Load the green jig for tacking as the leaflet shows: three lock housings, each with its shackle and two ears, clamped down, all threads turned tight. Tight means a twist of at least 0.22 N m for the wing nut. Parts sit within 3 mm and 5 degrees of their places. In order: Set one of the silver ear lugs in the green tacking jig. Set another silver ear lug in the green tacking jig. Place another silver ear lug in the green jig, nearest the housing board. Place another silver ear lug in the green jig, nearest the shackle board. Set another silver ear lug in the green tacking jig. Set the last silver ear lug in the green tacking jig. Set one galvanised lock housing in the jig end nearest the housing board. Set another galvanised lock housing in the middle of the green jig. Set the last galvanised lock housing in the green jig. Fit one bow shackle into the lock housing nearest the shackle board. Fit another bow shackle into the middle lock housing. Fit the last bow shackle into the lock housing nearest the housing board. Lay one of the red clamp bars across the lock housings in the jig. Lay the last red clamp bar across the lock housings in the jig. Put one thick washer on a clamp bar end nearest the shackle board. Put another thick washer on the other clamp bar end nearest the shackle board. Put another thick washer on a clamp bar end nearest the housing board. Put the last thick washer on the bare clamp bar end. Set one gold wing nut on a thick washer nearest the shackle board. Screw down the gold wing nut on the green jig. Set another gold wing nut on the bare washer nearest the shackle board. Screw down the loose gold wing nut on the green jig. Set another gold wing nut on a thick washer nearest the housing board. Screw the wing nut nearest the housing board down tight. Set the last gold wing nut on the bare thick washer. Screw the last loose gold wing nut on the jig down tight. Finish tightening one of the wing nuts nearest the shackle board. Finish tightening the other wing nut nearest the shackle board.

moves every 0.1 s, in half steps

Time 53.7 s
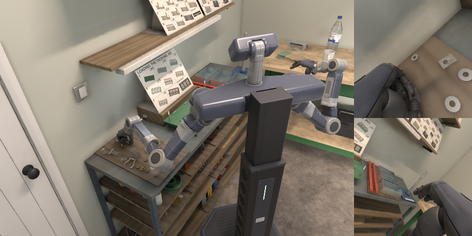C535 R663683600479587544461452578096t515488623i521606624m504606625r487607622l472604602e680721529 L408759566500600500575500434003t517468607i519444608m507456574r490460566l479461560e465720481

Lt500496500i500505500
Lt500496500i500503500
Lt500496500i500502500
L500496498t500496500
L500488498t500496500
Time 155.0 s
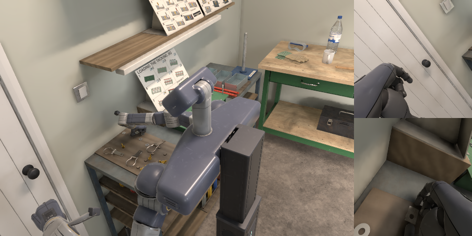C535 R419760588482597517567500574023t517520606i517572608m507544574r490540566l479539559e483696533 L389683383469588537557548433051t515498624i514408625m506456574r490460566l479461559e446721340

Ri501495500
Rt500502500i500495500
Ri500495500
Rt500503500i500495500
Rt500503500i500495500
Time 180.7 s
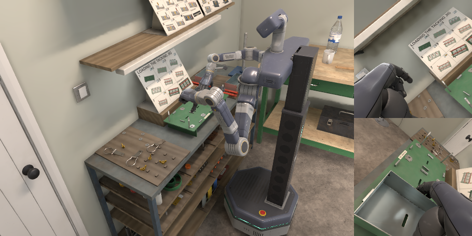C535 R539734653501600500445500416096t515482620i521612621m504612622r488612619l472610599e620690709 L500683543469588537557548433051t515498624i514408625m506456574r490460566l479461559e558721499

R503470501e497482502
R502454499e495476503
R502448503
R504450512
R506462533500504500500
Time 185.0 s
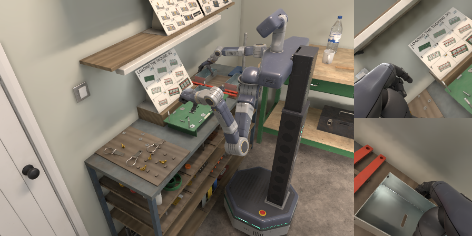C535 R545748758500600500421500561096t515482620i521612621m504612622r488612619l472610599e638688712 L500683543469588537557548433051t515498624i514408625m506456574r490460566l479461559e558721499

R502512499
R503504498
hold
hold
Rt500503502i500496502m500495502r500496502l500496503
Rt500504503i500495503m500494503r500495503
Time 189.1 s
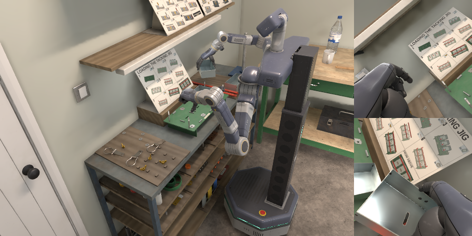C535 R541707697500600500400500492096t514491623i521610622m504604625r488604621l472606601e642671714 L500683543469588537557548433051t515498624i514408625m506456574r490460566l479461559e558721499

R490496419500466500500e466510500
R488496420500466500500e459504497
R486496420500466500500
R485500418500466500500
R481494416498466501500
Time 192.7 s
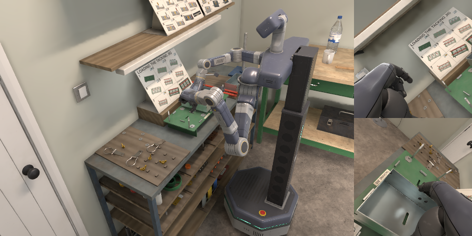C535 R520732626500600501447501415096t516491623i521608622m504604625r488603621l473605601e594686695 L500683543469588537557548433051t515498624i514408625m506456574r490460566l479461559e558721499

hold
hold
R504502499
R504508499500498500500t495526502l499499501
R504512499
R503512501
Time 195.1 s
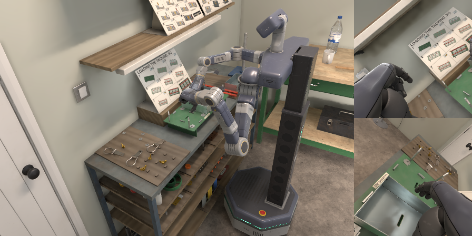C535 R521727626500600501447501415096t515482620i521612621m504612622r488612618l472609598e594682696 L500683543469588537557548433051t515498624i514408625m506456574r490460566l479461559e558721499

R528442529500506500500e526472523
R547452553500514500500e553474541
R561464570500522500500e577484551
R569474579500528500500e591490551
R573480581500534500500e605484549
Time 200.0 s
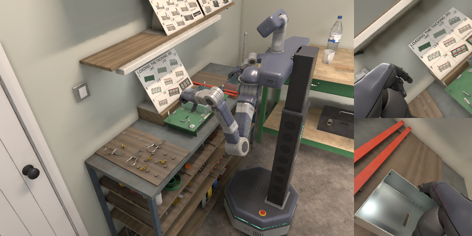C535 R599750719500600500422500562096t515480620i521612621m504607625r488607621l472605602e697694686 L500683543469588537557548433051t515498624i514408625m506456574r490460566l479461559e558721499

Rm500495500r500495500
Rt500501500m500496500r500494500l500501499
Rt500503501m500499500r500498500l500503499
Rt500515504i500493502m500496500r500498501l500502499
Rt500529505i500486504m500492500
R502498499t500537504i500482505m500488501r500494501l500498501
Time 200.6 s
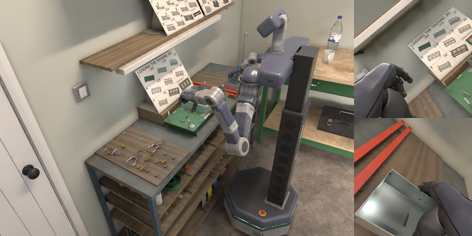C535 R600751719501600500422501562096t516487622i521608622m504603625r488603622l472607600e697694686 L500683543469588537557548433051t515498624i514408625m506456574r490460566l479461559e558721499

R502492499m500486501r500492501
R500484500t499530503i500483505m500485501
R500474500r501491502
R502466499t498530502i500481504
R502454499
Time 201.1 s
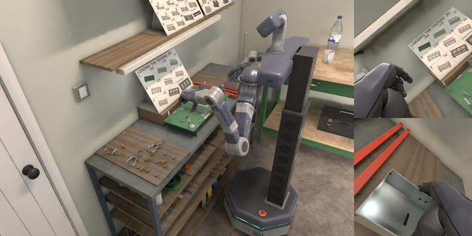C535 R599747719501600500422501562096t517491623i521609622m503603625r487603622l472606601e697692687 L500683543469588537557548433051t515498624i514408625m506456574r490460566l479461559e558721499

R501444497
R499430496e502456510
R494420492t495529501m501483500r501491502e500448514
R482418478500496500500e492452520
R470424460500492500500e478458528
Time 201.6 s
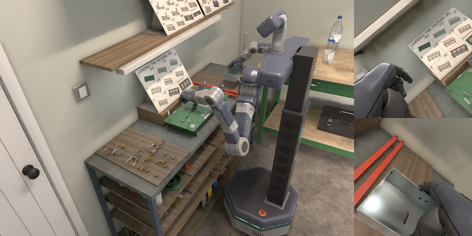C535 R598730718500600500422500562096t518492624i521609621m504605625r487605622l472606601e697681690 L500683543469588537557548433051t515498624i514408625m506456574r490460566l479461559e558721499

R458436446500486500500t494528502e470462533
R451448439500482500500e463470538
R447458434498480501500t493528502m501482501e456472538
R447464430498478501500e447474539
R447470430501474502500e443474537
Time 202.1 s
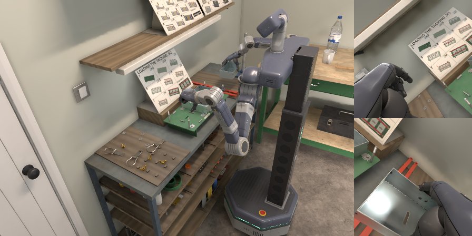C535 R586716703500600499413501550096t516491623i521609621m504605625r488605622l472606601e685672700 L500683543469588537557548433051t515498624i514408625m506456574r490460566l479461559e558721499

R444474430501472502500t494528502
R443476428500472500500
R444480430500470500500
R444482430498468501500e422484528
R444484430498466501500e416484522
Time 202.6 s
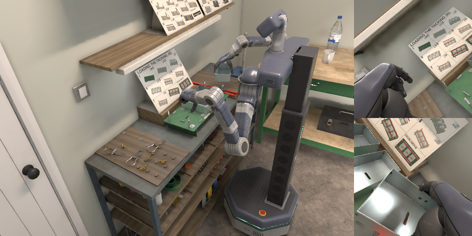C535 R570710683501600500403501524096t515491623i521609621m504605625r488605622l472606601e665667710 L500683543469588537557548433051t515498624i514408625m506456574r490460566l479461559e558721499

R445486428500466500500e414490520
R445488431501466502500e413494514
R445490431499466503500e412496507
R448492432498466501500e415500503
R449494433500468500500e414500499
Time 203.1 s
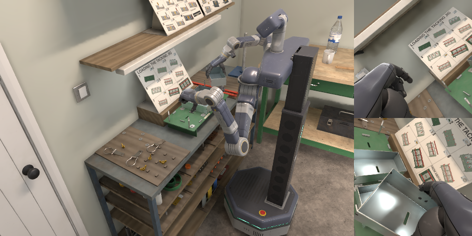C535 R553707662501600500401501489096t515491623i521609621m504605625r488605622l472606601e641665713 L500683543469588537557548433051t515498624i514408625m506456574r490460566l479461559e558721499

R447494434501468502500t495527502e416502495
R446494433499466503500e413508487
R447496430498466501500e415508483
R447498430498466501500e411510474
R445500428501466502500e413512470
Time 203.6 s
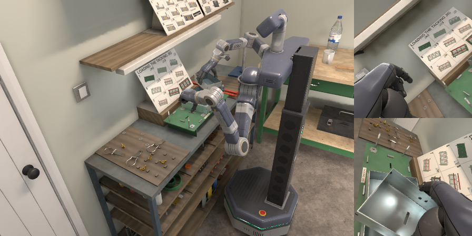C535 R539707646501600500408501461096t515491623i521609621m504605625r488605622l472606601e617667709 L500683543469588537557548433051t515498624i514408625m506456574r490460566l479461559e558721499

R445502428501468502500e413514463
R444502430498470501500t495526502i500480506l501498502e416516456
R444504430498470501500e424512453
R445508428499472503500e427512448
R445508428499474503500t495525502i500477506l500496502e427518441
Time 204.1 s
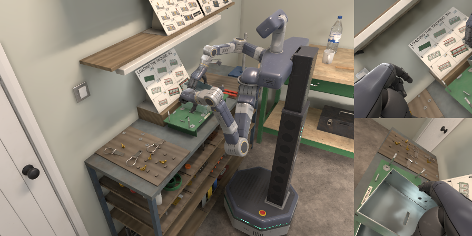C535 R521709624501600500425500434096t515491623i521611621m504605625r488605622l473607601e595670696 L500683543469588537557548433051t515498624i514408625m506456574r490460566l479461559e558721499

R447512430499476503500e430518434
R446518433499478503500e439518433
R446524433500480500500t496525502i500477505l500498501e443520428
R450528435500482500500e448516424
R456534440499486503500e459522431
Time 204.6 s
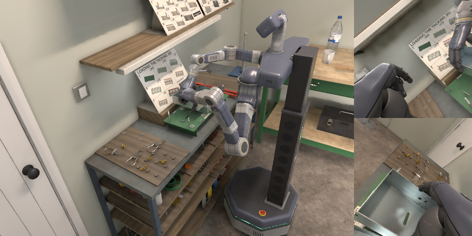C535 R506716605501600500441501419096t515491623i521609622m504604625r488605622l472606601e578675677 L500683543469588537557548433051t515498624i514408625m506456574r490460566l479461559e558721499

R468542457e475526449
R480546475e484522467
R493542490
R501530497
R503514501
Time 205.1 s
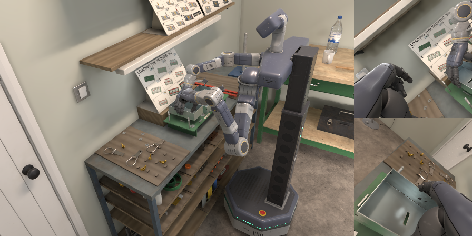C535 R500728598500600500443500418096t515491623i521608622m504604625r488605622l472606601e574681669 L500683543469588537557548433051t515498624i514408625m506456574r490460566l479461559e558721499

hold
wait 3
Rt497525502m500482501r501490502l500497502
R506494501
hold
R504496502
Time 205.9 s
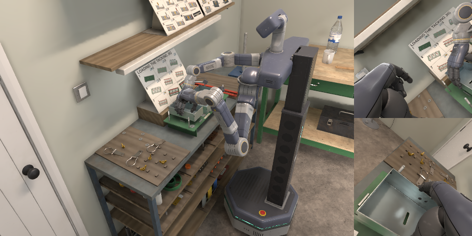C535 R501728598500600500443500418096t516491623i521608622m504604626r488604622l472606601e574682670 L500683543469588537557548433051t515498624i514408625m506456574r490460566l479461559e558721499

hold
hold
R506504501500498500500
R510512500502496499500
R511514502503494501500
R508514502503494501500
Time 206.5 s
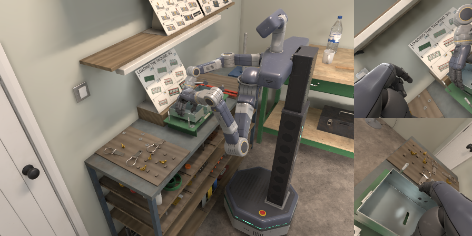C535 R501730599501600500444501417096t516491623i521608622m504604626r488604622l472606601e575683670 L500683543469588537557548433051t515498624i514408625m506456574r490460566l479461559e558721499

R506508501
hold
hold
R503502501
R503508501
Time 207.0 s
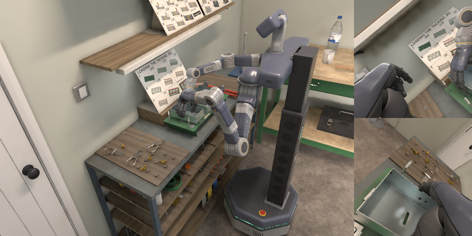C535 R502733599501600501446501416096t516491623i521608622m504604626r488604622l472606601e575684669 L500683543469588537557548433051t515498624i514408625m506456574r490460566l479461559e558721499

R503512501
R503510501
R504506499
hold
hold
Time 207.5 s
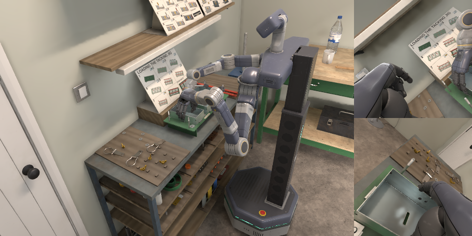C535 R502735599500600501446501416096t516490623i521608622m504604626r488604622l472606601e575686669 L500683543469588537557548433051t515498624i514408625m506456574r490460566l479461559e558721499

hold
R503500501t497513502i500490503m500491501r500495501l500499501
Rt499500500i500500501m500500501r500500501l500500501
Rt500499500i500501499m500501500r500501500l500501499
Rt500498500i500501499m500502499r500502499l501500500
Rt499498500i500501498m500503498r500503498
Rt499496498i500507495m500506496r500507497l500506495
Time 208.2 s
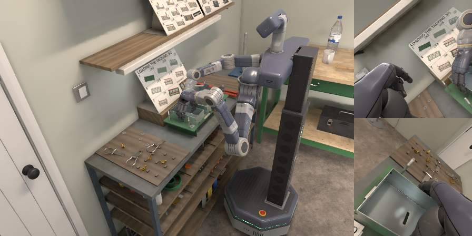C535 R502735599500600501446501416096t517484622i521612620m504607625r488607621l473607600e575686669 L500683543469588537557548433051t515498624i514408625m506456574r490460566l479461559e558721499

Rt498495496i500508494m500505497r500505498
Ri500505498m500503499l499506495
R503494501t499499499i500500501l499504497
R503484501i500496504l499501499
R503472501t500502501i500494504l499499501
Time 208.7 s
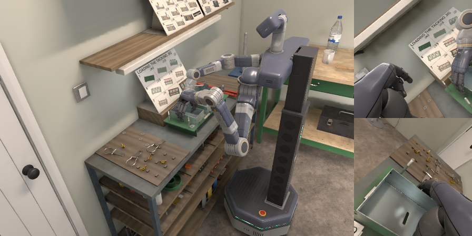C535 R502734599501600501446501416096t515481619i521617617m504612623r488612619l473611598e575685669 L500683543469588537557548433051t515498624i514408625m506456574r490460566l479461559e558721499

R504462499i500494504e498476501
R506452501e496468501
R506446505
R513450515500502500500
R527462532500504500500
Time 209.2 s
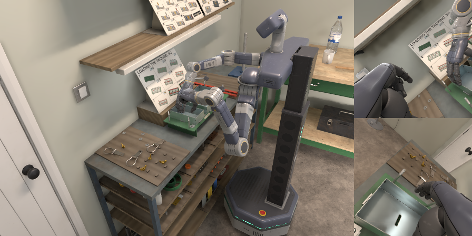C535 R503722600500600501446501416096t515482620i521611621m504612623r488612619l472610599e575678671 L500683542469588537557548433051t515498624i514408625m506456574r490460566l479461559e558721499

R544480552500506500500
R557494568498508501500e548498576
R562502571497508499500
R558506567497508499500
R549508553500506500500
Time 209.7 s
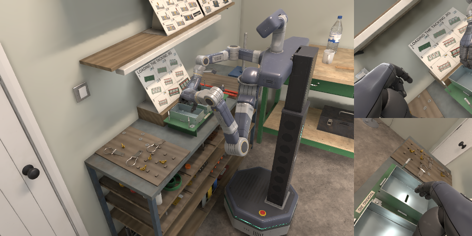C535 R516720617500600500440500420096t515482620i521611621m504612623r488612619l472610599e588679690 L500683543469588537557548433051t515498624i514408625m506456574r490460566l479461559e558721499

R537508540
R522506524e520500518
R510502510499500498500
hold
hold
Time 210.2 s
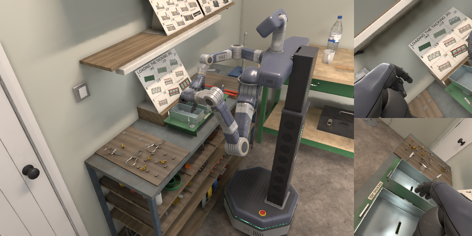C535 R521722622500600500439500421096t515482620i521611621m504612623r488612619l472610599e594680695 L500683542469588537557548433051t515498624i514408625m506456574r490460566l479461559e558721499

hold
Rm500499500
Rt500501501i498498501m500483500r500492502
Rt500503502i496496502m501452489r500463499l501478508
Rt500505503i495495502m502440467r501434475l505444501
Rt500505503i496496502m502453455r502441450l507433473
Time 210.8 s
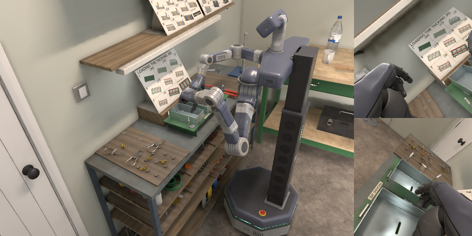C535 R521722622500600500439500421087t515485621i517608623m504564611r489571616l474583607e593680695 L500683543469588537557548433051t515498624i514408625m506456574r490460566l479461559e558721499

Rm502479465r501468454l505456455
Rr501493472
Rm500499494r501499495l500499485
Rr501500498l501500498
Rr500500498l501500498
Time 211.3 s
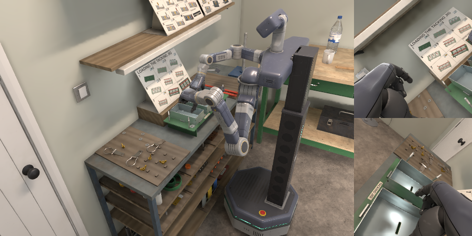C535 R521722622500600500439500421071t515488623i515606624m506544574r490540569l479539563e593680695 L500683543469588537557548433051t515498624i514408625m506456574r490460566l479461559e558721499

Rr500500498
Rr500500498
Rl500500498
Rr500501499 B500503500
B500508500
B500514500
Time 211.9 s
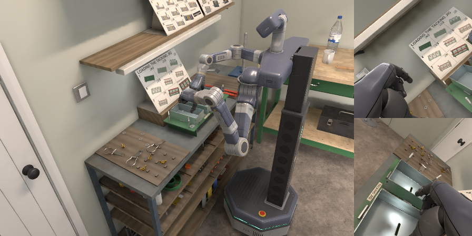C535 R520722621500600500439500421071t515488623i515606624m506543574r490540566l479539560e593680694 L499683541469588537557548433051t515498624i514408625m506456574r490460566l479461559e557721498

B500520500
B500525500
B500530500
B500535499
B501540499
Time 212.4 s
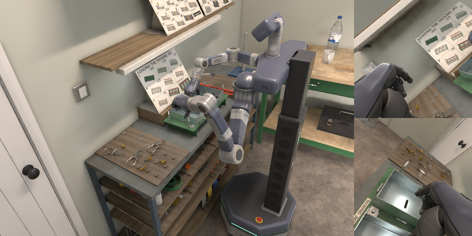C535 R511722608500600500439500421071t515488623i515606624m506543574r490540566l479539560e584680682 L490683528469588537557548433051t515498624i514408625m506456574r490460566l479461559e549721486

B501544500
B500547500
B500551499
B501555499
B501558500
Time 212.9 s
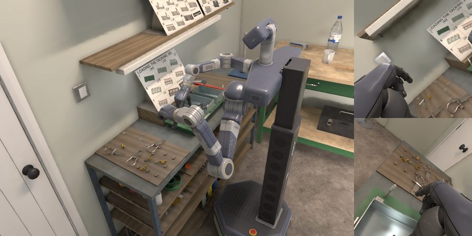C535 R497722588500600500439500421071t515488623i515606624m506543574r490540566l479539560e569680661 L476683508469588537557548433051t515498624i514408625m506456574r490460566l479461559e533721464

B500560500
B500563499
B500565499
B501566499
B501566500
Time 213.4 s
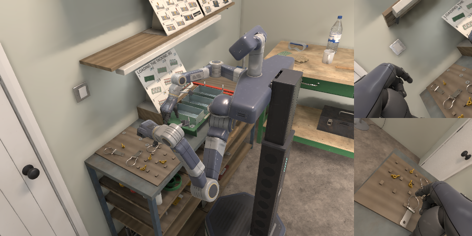C535 R477722560500600500438500421071t515488623i515606624m506543574r490540566l479539560e550680633 L456683480469588537556548433051t515498624i514408625m506456574r490460566l479461559e513721436

B500567500
B500567499
B501567499
B501566499
B500564500
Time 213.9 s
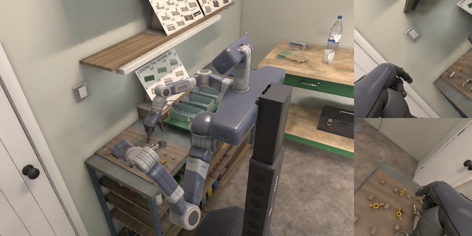C535 R456722531500600500438500421071t515488623i515606624m506543574r490540566l479539560e529680603 L434683451469588537556548433051t515498624i514408625m506456574r490460566l479461559e492721407

B500562500
B501560500
B501558499
B500555499
B500551499
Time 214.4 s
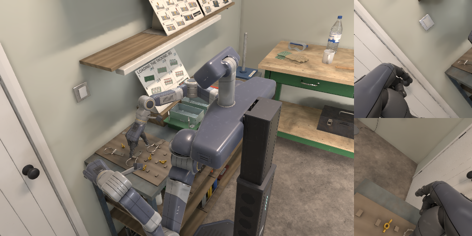C535 R435722502500600500438500422071t515488623i515606624m506543574r490540566l479539560e510680577 L413683423469588537556548433051t515498624i514408625m506456574r490460566l479461559e473721381

B500547500
B500543500
B500539500
B501534499
B501529499
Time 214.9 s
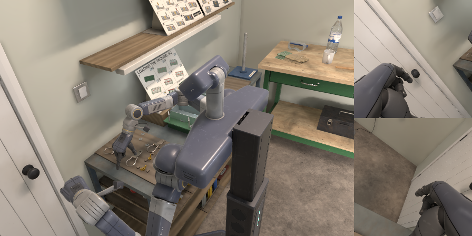C535 R423722485500600500438500422071t515488623i515606624m506543574r490540566l479539560e497680558 L401683405469588537556548433051t515498624i514408625m506456574r490460566l479461559e459721362

B500524500
B500519500
B500513500
B500507500
hold
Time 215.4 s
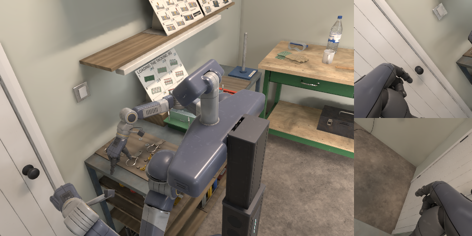C535 R418722479500600500438500422071t515488623i515606624m506543574r490540566l479539560e492680551 L396683399470588537556548433051t515498624i514408625m506456574r490460566l479461559e454721355

hold
hold
hold
hold
hold
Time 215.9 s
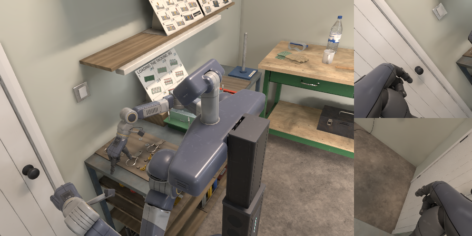C535 R419722479500600500438500422071t515488623i515606624m506543574r490540566l479539560e492680551 L397683399469588537556548433051t515498624i514408625m506456574r490460566l479461559e454721355

hold
hold
hold
hold
hold
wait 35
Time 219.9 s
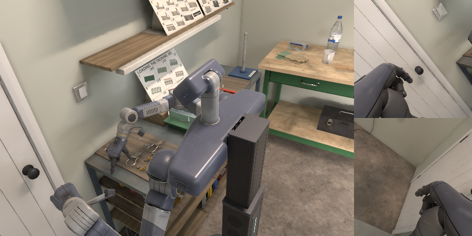C535 R419722479500600500438500422071t515488623i515606624m506543574r490540566l479539560e492680551 L397683399469588537556548433051t515498624i514408625m506456574r490460566l479461559e454721355

R509506516t500511501i500489502
R513514532t500516501i500483500
R520522552500502500500t500514498i500485497
R525528566t500510493i500488489
R531534578500502500500t501511485i501488483e559522534
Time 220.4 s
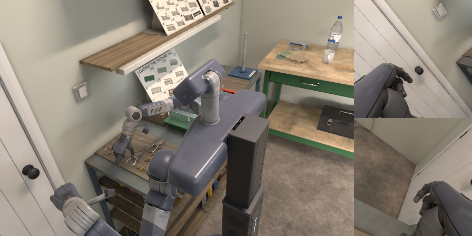C535 R423727491500600500437500422041t515507620i515583618m506543574r490540566l479539560e499684556 L397683399469588537556548433051t515498624i514408625m506456574r490460566l479461559e454721355

R533538584500504500500t501510485i501489487e565526532
R534540589500504500500t501512489i501490493e563528526
R534540589500504500500t501512495i501491499e565528522
R532540590500506500500t501510498i502489500e562526518
R533540587t501509500i501495500e558526513
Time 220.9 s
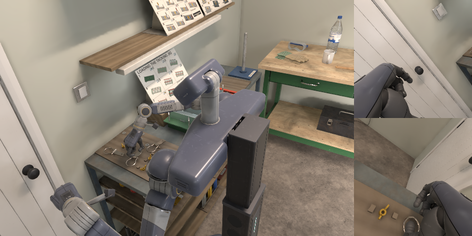C535 R431738515500600499434499425015t517525606i518566608m506543574r490540566l479539560e517692563 L397683399469588537556548433051t515498624i514408625m506456574r490460566l479461559e454721355

R533540587502504499500i500495500e555526508
R531538588500504500500t500501500i500499499e550524504
R529536582500504500500t499498499i501493498m500500499r500500498l500500499e543522501
R528532571t500498500i500499500m500500501r500500499l500501500e534518500
R521524554t500502499i500498499m500501500e524512500
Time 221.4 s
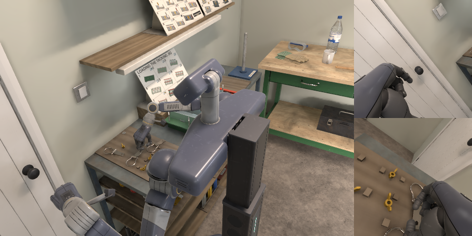C535 R438748537500600499432499427011t517527606i518562607m506543574r490540565l479539559e530698564 L397683399469588537556548433051t515498624i514408625m506456574r490460566l479461559e454721355

R515516538t501510497i501493497m500500498r500500498l500500498e514506500
R508508519t500501499i500499500m500501500r500500501l500499500
Rt500500501i499503502m500500501
R502500499501502502500l500500501
hold
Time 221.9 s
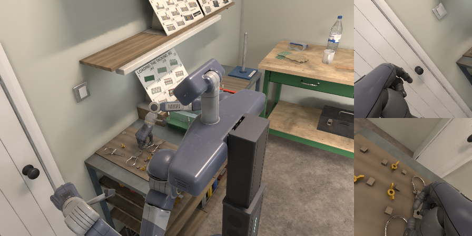C535 R440750541499600500431499428008t517530606i518563608m506544574r490540566l478539559e532699564 L397683399469588537556548433051t515498624i514408625m506456574r490460566l479461559e454721355

R503498500i500501500
R503500500
R500510500 L503498500
R499524498500502497500
R500534497
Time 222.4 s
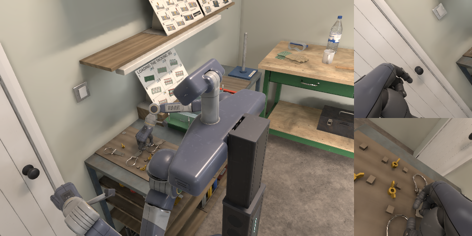C535 R439754541501600500430500428008t517530606i518564608m506544574r490540566l478539559e532700564 L397683399469588537556548433051t515498624i514408625m506456574r490460566l479461559e454721355

R500538497
R502532499
R502520499
R503508500
hold
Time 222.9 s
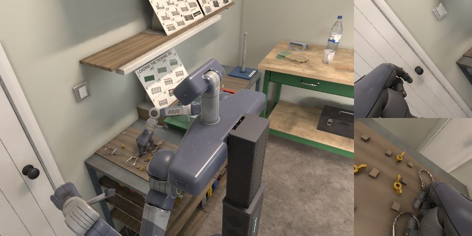C535 R439760540501600500430501428008t517530606i518564608m506544574r490540566l478539559e532704562 L397683399469588537556548433051t515498624i514408625m506456574r490460566l479461559e454721355

R502500499
hold
hold
hold
hold
R502500499
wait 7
Rt500505500i500496501
hold
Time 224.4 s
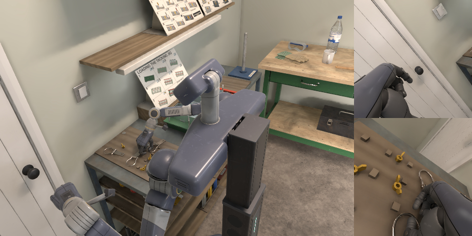C535 R439760540501600500430500428005t517533607i518562608m506544574r490540566l478539559e531704562 L397683399469588537556548433051t515498624i514408625m506456574r490460566l479461559e454721355

Ri500495500
R503502500t500497500i501495500
Ri501495500
Ri500495500
Rt500499500i500495500
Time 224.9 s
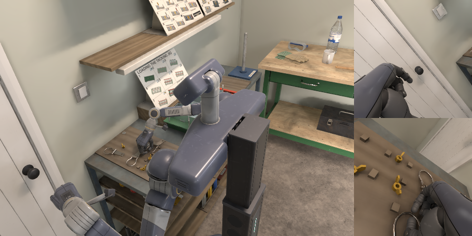C535 R439760540501600500430500428003t517531607i519555608m506544574r490540566l478539559e531704562 L397683399469588537556548433051t515498624i514408625m506456574r490460566l479461559e454721355

Ri500498500
Rt501505498i501497498m500500499r500500499
Rt501510496i501493496m500500497r500500497l501500498
Rt502515493i503488493
Rt502514493i503488493m500500497r500500497l501501497
